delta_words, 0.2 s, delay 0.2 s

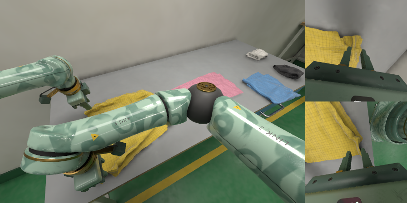R -153 412 101, 2 100 9, 43 7 -90, 28. L -286 413 355, -1 97 23, -44 -21 87, 28. Base. Head 0 48. Camera 622, 0 74 67, 100 0 0

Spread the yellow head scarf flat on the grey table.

R right 24 up 27 away 12 tipnear 1 ccw 2 L right 9 up 26 away 8 tipnear 1 ccw 5 open 4 B500500500
